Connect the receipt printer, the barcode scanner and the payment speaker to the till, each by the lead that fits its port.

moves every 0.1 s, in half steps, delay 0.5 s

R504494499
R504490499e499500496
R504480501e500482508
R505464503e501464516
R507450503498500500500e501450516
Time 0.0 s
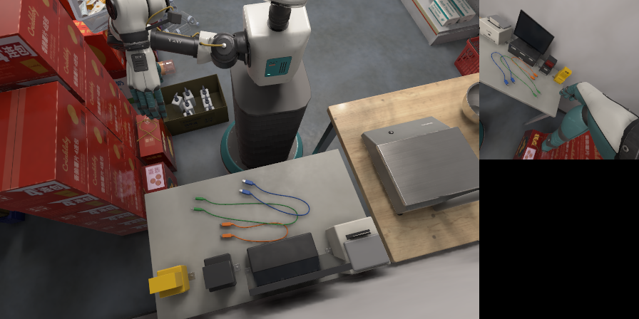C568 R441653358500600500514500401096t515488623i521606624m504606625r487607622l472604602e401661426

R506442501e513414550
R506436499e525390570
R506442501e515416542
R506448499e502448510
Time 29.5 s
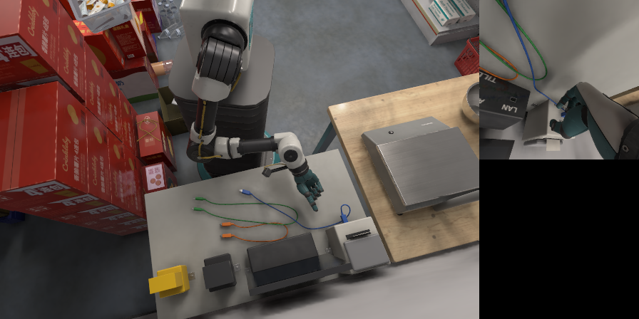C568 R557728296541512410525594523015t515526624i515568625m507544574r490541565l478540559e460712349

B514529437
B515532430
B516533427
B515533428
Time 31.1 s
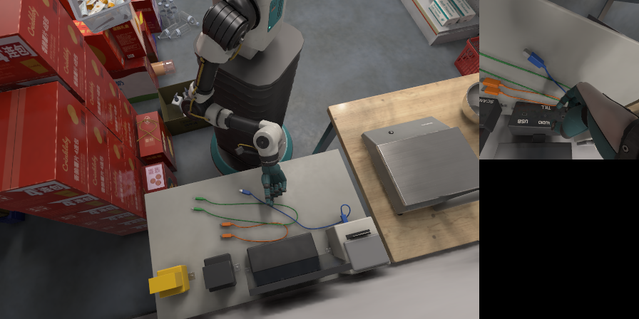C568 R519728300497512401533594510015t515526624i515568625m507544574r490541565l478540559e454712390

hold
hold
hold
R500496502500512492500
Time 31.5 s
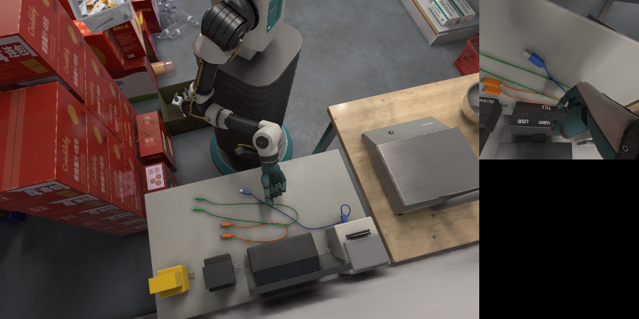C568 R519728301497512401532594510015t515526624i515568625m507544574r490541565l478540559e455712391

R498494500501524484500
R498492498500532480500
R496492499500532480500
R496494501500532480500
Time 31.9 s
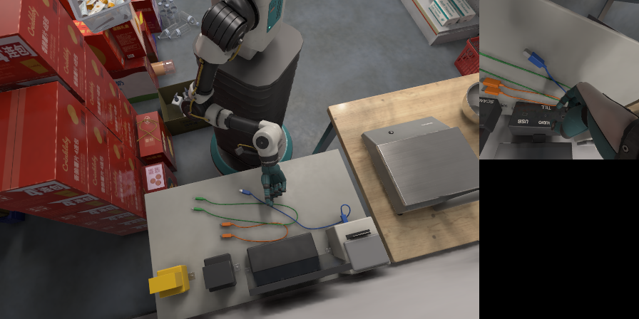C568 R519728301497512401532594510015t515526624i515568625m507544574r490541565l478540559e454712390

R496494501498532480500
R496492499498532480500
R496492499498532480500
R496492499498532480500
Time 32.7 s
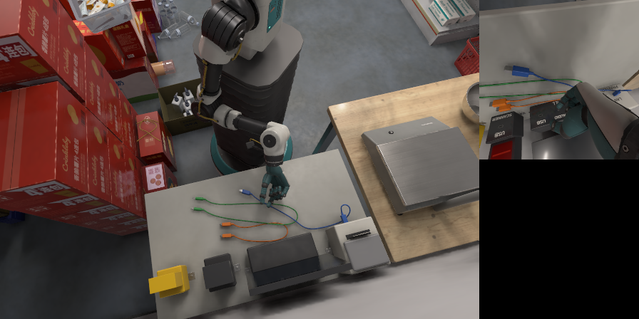C568 R515727300460517410558581490015t515526624i515568625m507544574r490541565l478540559e464715391

R496492499496532480500
R496494499496532480500
R496492501494532481500
R496494501494532483500
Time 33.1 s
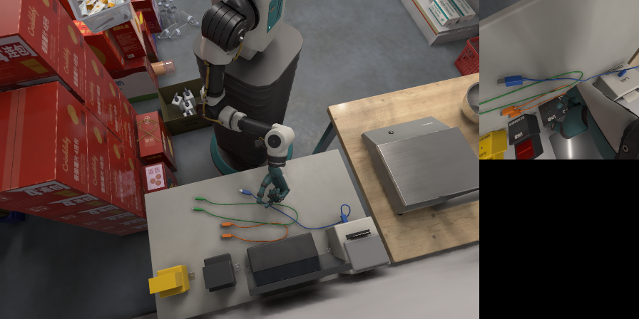C568 R513726300443522421565571473015t515526624i515568625m507544574r490541565l478540559e469716390

R496494501494532483500
R496492501492534483500
R497492503492534483500
R499494504492532483500
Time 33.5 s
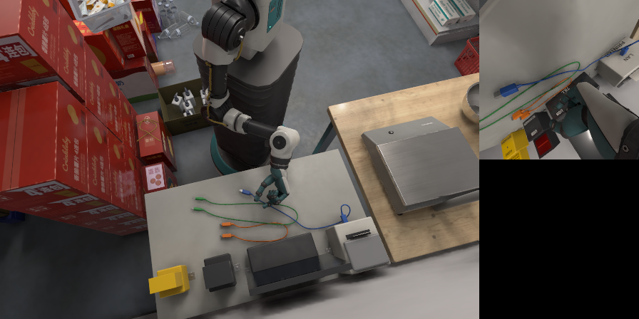C568 R511725301430529435566560455015t515526624i515568625m507544574r490541565l478540559e473716387

R499494504490532482500
R497494505490532484500
R497494505490534484500
R499494504488534484500
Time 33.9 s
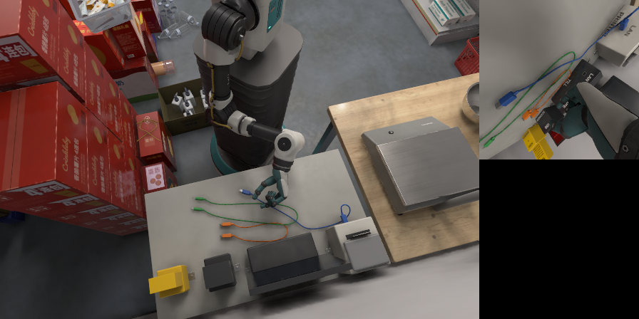C568 R510725301420536452560550438015t515526624i515568625m507544574r490541565l478540559e477716384

R499496506489532486500
R500496508489532486500
R500498510487534486500
R503498512485534489500
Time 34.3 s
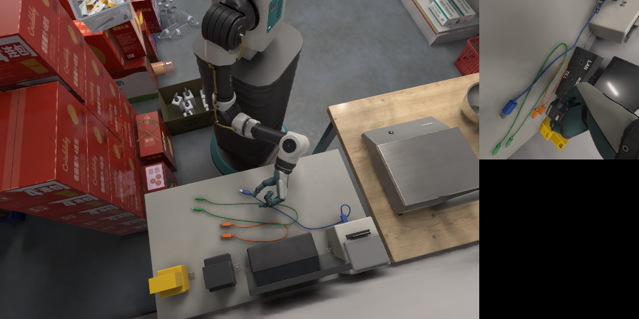C568 R509724303416544469549538422015t515526624i515568625m507544574r490541565l478540559e481716382

R503500514485532489500
R505502515485532489500
R503504516484534491500
R504508518482532494500
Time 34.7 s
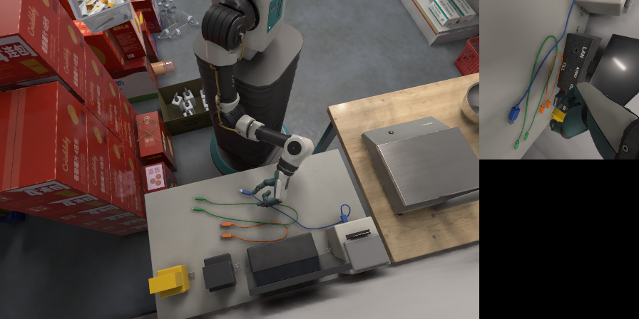C568 R509724304415550483534528410015t515526624i515568625m507544574r490541565l478540559e484716380

R504512520480532494500
R503518522482528494500
R498524519485524495500
R493528514489516498500
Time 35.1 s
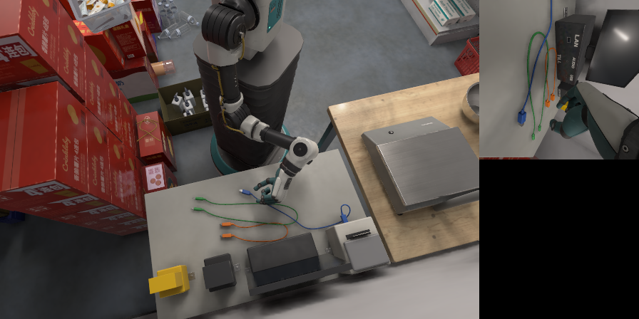C568 R509726308418557499510514402015t515526624i515568625m507544574r490541565l478540559e489716380

R490526508
R491522504
R494516501
R496510501
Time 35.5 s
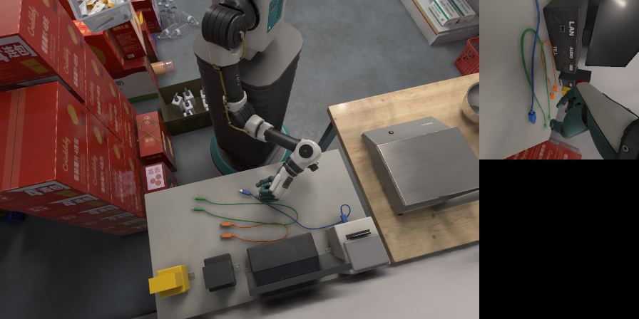C568 R510730312421561509490502400015t515526624i515568625m507544574r490541565l478540559e492716382

R497506503
hold
hold
hold
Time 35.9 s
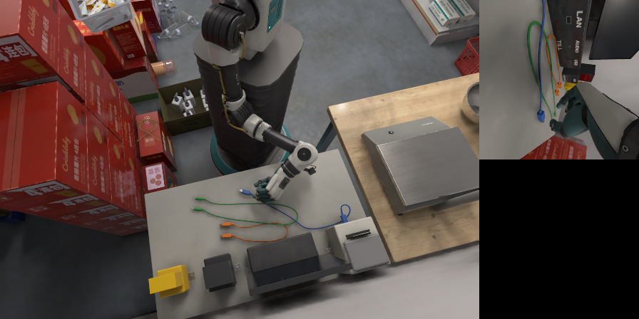C568 R508735312421561510487499401015t515526624i515568625m507544574r490541565l478540559e491716384

R493510504
R483522506
R479530507
R478528505
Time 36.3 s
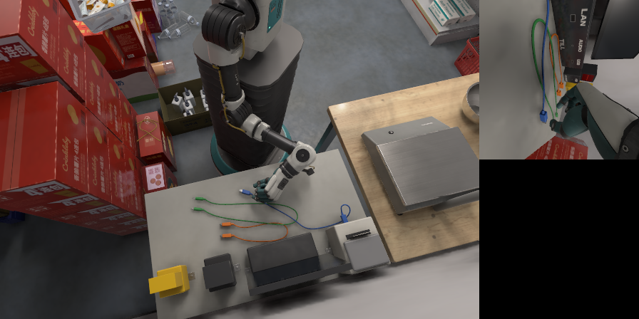C568 R507736313421561510487500401015t515526624i515568625m507544574r490541565l478540559e490716384

R482524504
R487518505
R491512504502498498500
R494506501
R498502500500500500500
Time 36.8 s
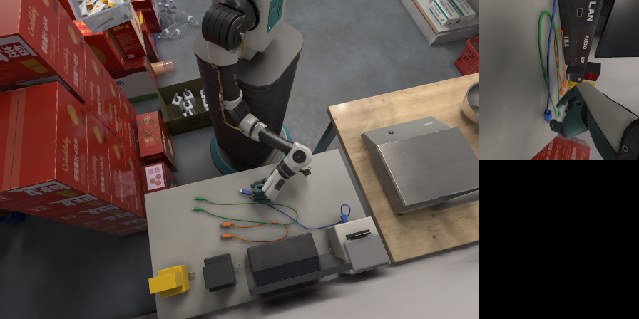C568 R505741313421561510487500401015t515526624i515568625m507544574r490541565l478540559e487717385

hold
hold
Rt501505500i501495500
hold
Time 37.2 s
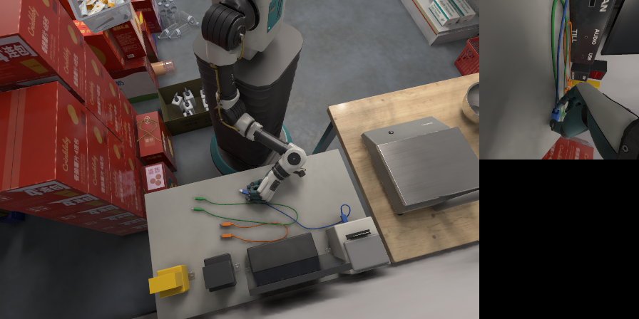C568 R501745314422562510488500401015t515526624i515568625m507544574r490541565l478540559e483717386

Rt501505500i501494500
Rt501504500i501494500
Rt501504500i501493500
Rt500504500i501492499
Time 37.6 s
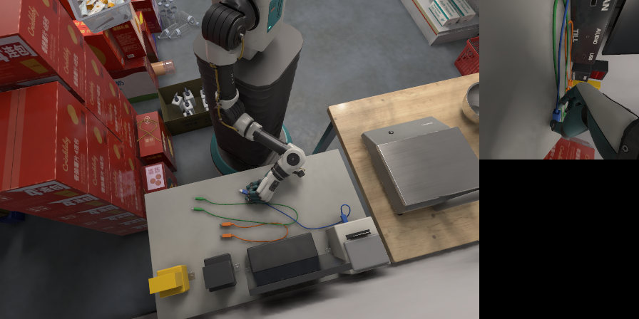C568 R501746314422561510488500401014t514527624i515568625m507543574r490541565l478540559e483717386

Rt500504500i501491499
Rt500504500i501492499
Rt501503499i501494498
Rt501508497i502489496m500500498r500500498l501500498
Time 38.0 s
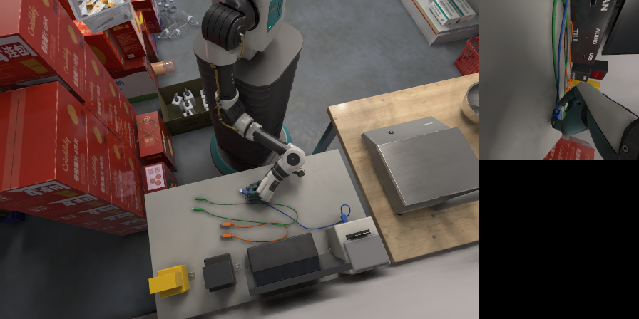C568 R501746313422561509488500401006t515532624i515563626m507543574r490541565l478540559e483717386

Rt502514495i503484494m500500497r500500497
Rm500500497r500500497l501500497
R501498504t501514495i503484494m500500497r500500497
R501490504m500500497r500500497l500500498
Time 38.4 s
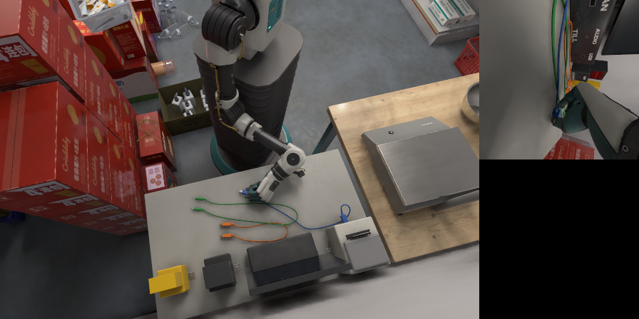C568 R501745313422561509488500401003t515534625i515560627m507543574r490541565l478540559e483717386

R503478503m500500497r500500497l500500498
R508464500t502511497i502487496m500500497r500500497l500501498
R514456499t502507498i501491497m500500497l500501498
R514456499t501506499i500493498m500500497r500501498l500501498
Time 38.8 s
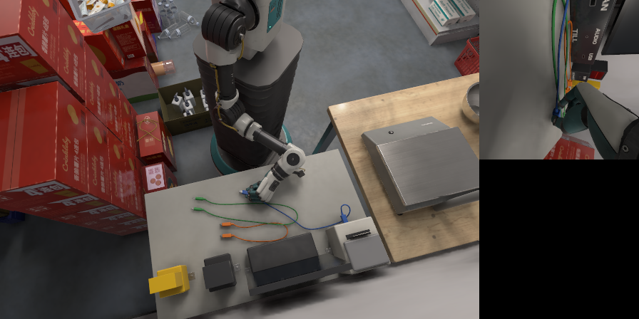C568 R501745313422561509488500401001t515535624i516559626m507544571r490541562l479540557e483717386

R513460501t501507498m500501498
R509474502r500502499
R504488501
hold
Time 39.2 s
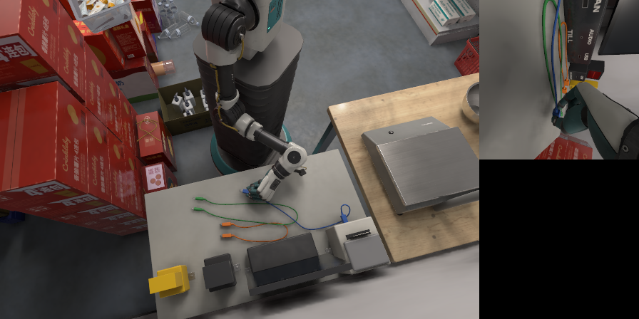C568 R502740313422562510488500401002t515534624i516558626m507544566r490540559l479540554e484717385

hold
hold
B500500501
B498499510
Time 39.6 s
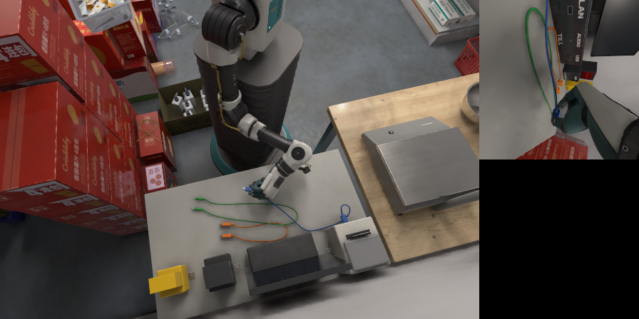C568 R504735313422562510488500401003t515534624i516559626m507545564r490542557l478541552e486717384

B496497527
B493494546
B491492558
B490491561
B491492557
B493494548
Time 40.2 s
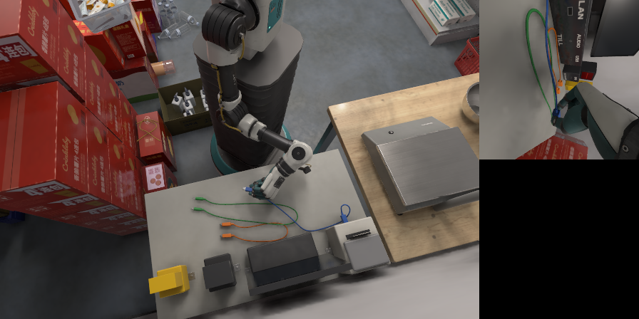C568 R506735313422561508490500401003t515534624i516559626m507545564r490543557l478541552e487717383

B496497531
hold
hold
hold
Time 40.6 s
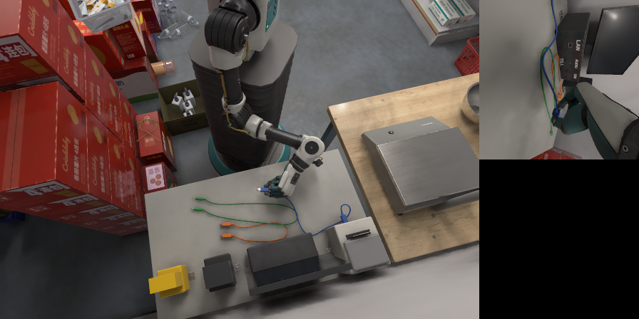C568 R522735314421561495506500400003t515534624i516559626m507545564r490543557l478541552e492717379

hold
hold
hold
R502494498508490507500t502511497i502490497
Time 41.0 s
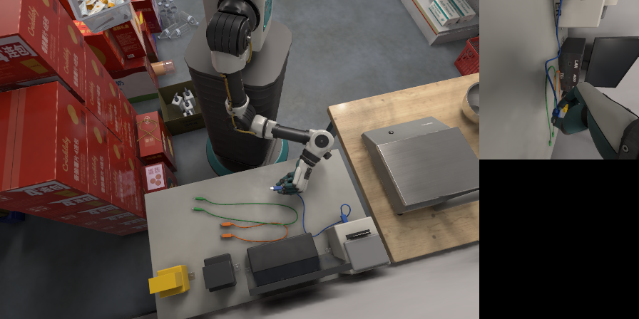C568 R530735315422561489514500401003t515534624i516559626m507545564r490543557l478541552e494717379

R503492493515482515500t502512496i502489496
R502492491521476520500m500500499r499500499l500501499
R502494489523476520500
R502492489521476520500r500501499
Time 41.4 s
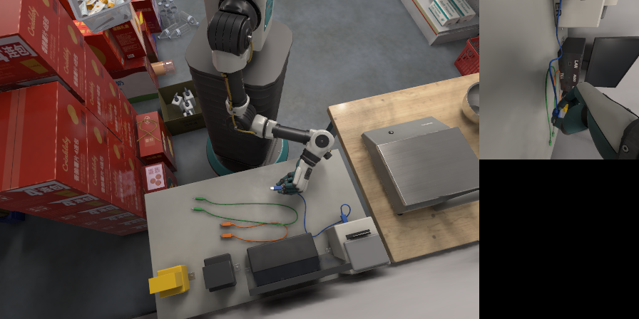C568 R530735315422562490514500401003t515534624i516559626m507545564r490543557l478541552e494717379

R502492489521476520500
R502492491521476520500
R502492491520476518500
R503492493518476519500
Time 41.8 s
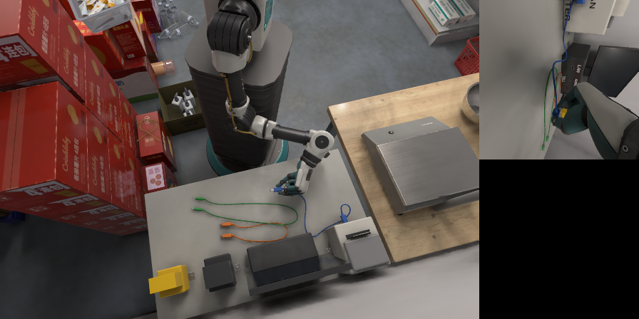C568 R530734313417554486526513404002t515535624i516559626m507545564r490542557l478542552e494716377

R503492493519474521500
R503492495519474521500
R503494495519476521500
R503494495519476521500
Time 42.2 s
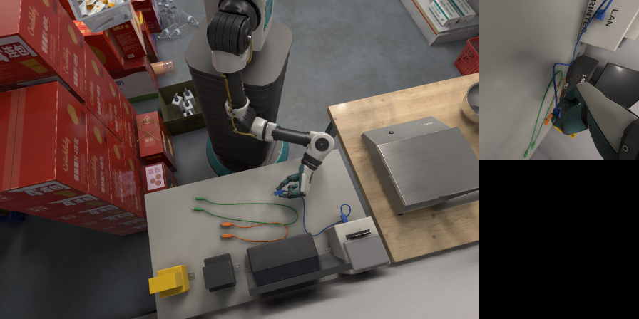C568 R530732311413546480537530412002t515535624i516559626m507545563r490543556l478542551e494716375

R503494495517476521500
R503492495517474521500
R502494498517474521500
R502494498517474521500
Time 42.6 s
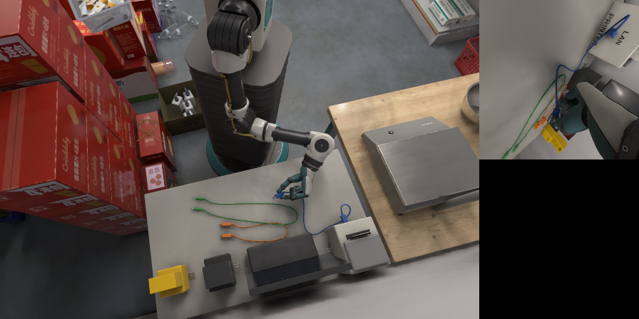C568 R530731308412536468547549427002t515535624i516559626m507545563r490543556l478542551e494716374

R503494497515474523500
R503494497515476523500
R503494497517476523500
R503494497517474521500
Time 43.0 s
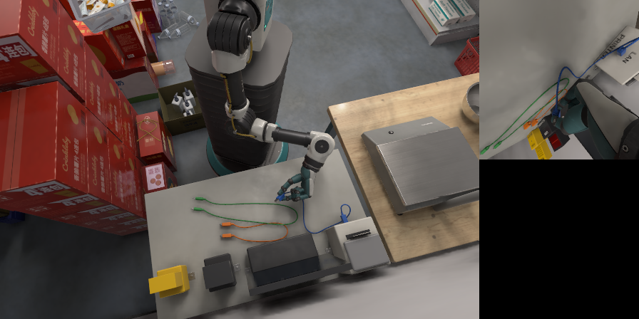C568 R531730306414527456550565443002t515535624i516559626m507545563r490543556l478542551e494715374

R505494497515474521500
R503496497515474523500
R503496497515476523500
R505496497513476524500
